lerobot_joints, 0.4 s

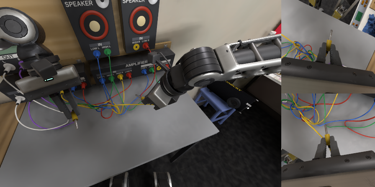R joints 101 40 -104 133 70 -54 44, 356 -22 938, 29 45 -85, 84 -54 0, 12. L joints 106 63 -101 124 123 -89 -90, 281 193 974, -37 -21 -91, -50 87 0, 12. Torso joints 373. Base. Head 0 49. Camera 118 0 1243, 66 0 -75, 0 -100 0
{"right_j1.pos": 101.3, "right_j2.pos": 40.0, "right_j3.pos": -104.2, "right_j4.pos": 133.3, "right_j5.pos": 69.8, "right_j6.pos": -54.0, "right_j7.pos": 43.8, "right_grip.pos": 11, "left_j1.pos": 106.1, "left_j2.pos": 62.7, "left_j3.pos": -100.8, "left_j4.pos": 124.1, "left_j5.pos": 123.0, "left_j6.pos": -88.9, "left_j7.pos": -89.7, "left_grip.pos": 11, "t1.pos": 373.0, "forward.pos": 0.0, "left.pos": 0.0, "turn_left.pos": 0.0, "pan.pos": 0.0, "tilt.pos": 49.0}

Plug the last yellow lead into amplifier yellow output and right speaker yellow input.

{"right_j1.pos": 101.7, "right_j2.pos": 45.7, "right_j3.pos": -104.7, "right_j4.pos": 131.0, "right_j5.pos": 66.2, "right_j6.pos": -57.7, "right_j7.pos": 52.8, "right_grip.pos": 0, "left_j1.pos": 111.9, "left_j2.pos": 63.9, "left_j3.pos": -101.5, "left_j4.pos": 126.1, "left_j5.pos": 123.8, "left_j6.pos": -78.8, "left_j7.pos": -60.0, "left_grip.pos": 0, "t1.pos": 373.1, "forward.pos": 0.0, "left.pos": 0.0, "turn_left.pos": 0.0, "pan.pos": 0.0, "tilt.pos": 48.9}
